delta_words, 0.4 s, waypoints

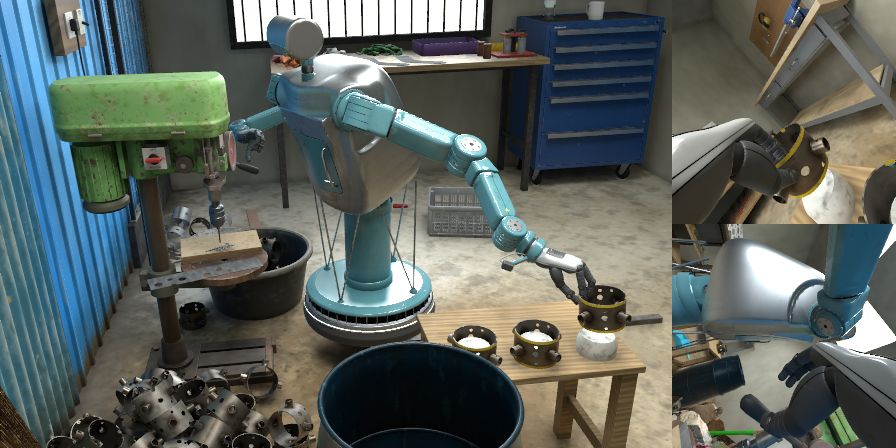R -316 629 2195, -1 50 -86, 60 -69 -41, 50, tips 15 14 124, 21 79 125, 4 79 126. L 551 766 1339, 39 89 -24, -77 45 44, 0, tips 16 -39 124, 21 -52 126, 4 -55 125. Base. Camera 897, -1 38 92, 100 4 0

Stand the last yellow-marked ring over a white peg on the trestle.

R right 0 open 1t500500500i500500500m500500500 L left 1 down 29 away 1 tipaway 1 ccw 5 tipleft 5t503482493i499512494m500506497 B500500500
